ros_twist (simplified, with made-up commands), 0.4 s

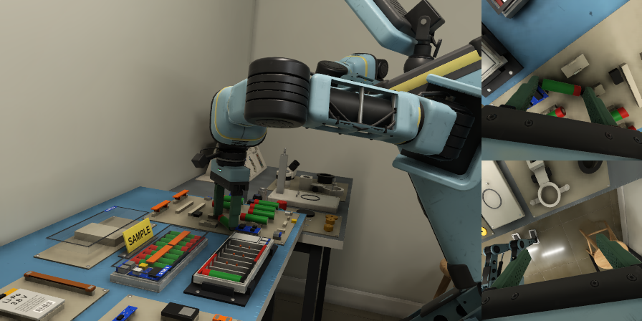R 305 -546 205, 0 0 -100, 0 -100 0, 110. L 483 247 27, 0 0 -100, 76 -65 0, 75. Base. Camera 80 1151 341, 38 -91 -18, -91 -40 9

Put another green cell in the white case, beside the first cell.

right_twist: {linear: {x: 0.000, y: 0.000, z: 0.000}, angular: {x: 0.00, y: 0.00, z: 0.00}}
right_gripper: {position: 0.110}
left_twist: {linear: {x: 0.000, y: 0.000, z: 0.000}, angular: {x: 0.00, y: 0.00, z: 0.00}}
left_gripper: {position: 0.059}
cmd_vel: {linear: {x: 0.000, y: 0.000}, angular: {z: 0.000}}
